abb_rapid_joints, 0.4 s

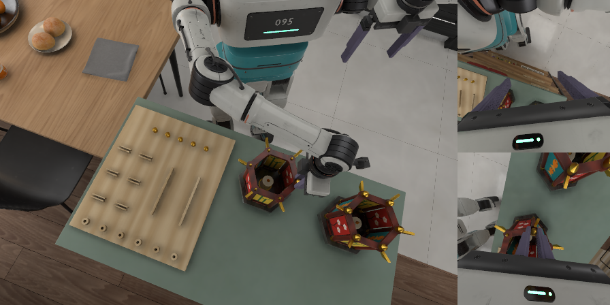R joints 106 0 -106 57 -68 86 -18, 538 11 1020, -1 0 -100, 95 -30 0, 17. L joints 125 61 -73 129 136 -112 81, 241 236 1183, 0 0 -100, 0 100 0, 128. Torso joints 390. Base. Camera 674 -260 1772, -32 10 -94, 16 99 5
T_ROB_R: MoveAbsJ [105.8,-0.2,-105.7,57.2,-68.1,86.1,-18.0], vmax, fine, tool0;
T_ROB_R: g_MoveTo 16.8;
T_ROB_L: MoveAbsJ [125.1,60.9,-73.4,129.3,136.3,-112.1,80.7], vmax, fine, tool0;
T_ROB_L: g_MoveTo 128.0;
Set_torso [389.8];
Set_base [0.0,0.0,0.0];

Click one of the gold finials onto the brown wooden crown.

T_ROB_R: MoveAbsJ [104.0,-0.1,-106.4,57.6,-69.0,84.4,-17.9], vmax, fine, tool0;
T_ROB_R: g_MoveTo 0.2;
T_ROB_L: MoveAbsJ [124.9,60.8,-73.5,129.1,136.0,-112.2,80.4], vmax, fine, tool0;
